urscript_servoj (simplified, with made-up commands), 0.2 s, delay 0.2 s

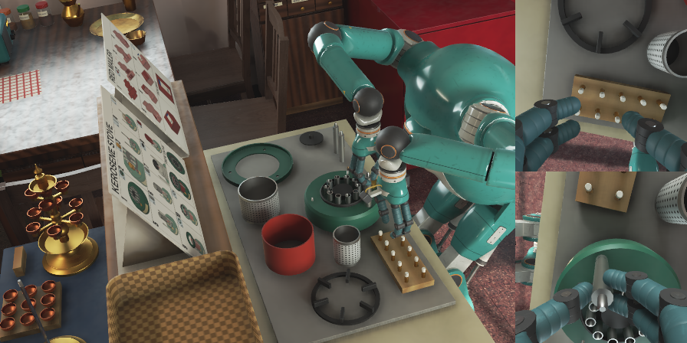R joints 146 21 -87 90 117 -80 81, 366 147 170, 0 -1 -100, 97 26 0, 8, tips 0 -15 145, 12 10 146, -12 11 146. L joints 144 109 -99 120 -70 96 -42, 400 370 200, -1 0 -100, 14 -99 0, 35, tips 0 27 145, 12 -26 146, -12 -26 147. Torso joints 357. Base. Camera 892 1426 1245, -14 -79 -60, -96 26 -11
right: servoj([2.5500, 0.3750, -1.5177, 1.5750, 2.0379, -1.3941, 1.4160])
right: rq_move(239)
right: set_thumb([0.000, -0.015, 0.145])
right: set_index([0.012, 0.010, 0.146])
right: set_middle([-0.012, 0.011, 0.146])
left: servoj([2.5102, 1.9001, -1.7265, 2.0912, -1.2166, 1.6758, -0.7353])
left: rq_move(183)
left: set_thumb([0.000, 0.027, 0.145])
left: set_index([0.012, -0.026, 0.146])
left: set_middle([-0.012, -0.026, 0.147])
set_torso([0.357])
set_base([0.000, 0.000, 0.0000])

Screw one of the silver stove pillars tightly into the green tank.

right: servoj([2.6544, 0.3670, -1.6491, 1.5644, 2.1568, -1.2871, 2.2950])
right: rq_move(255)
right: set_thumb([0.000, -0.005, 0.141])
right: set_index([0.012, 0.006, 0.144])
right: set_middle([-0.012, 0.007, 0.144])
left: servoj([2.5055, 1.8989, -1.7307, 2.0916, -1.2192, 1.6695, -0.7362])
left: rq_move(184)
set_torso([0.359])
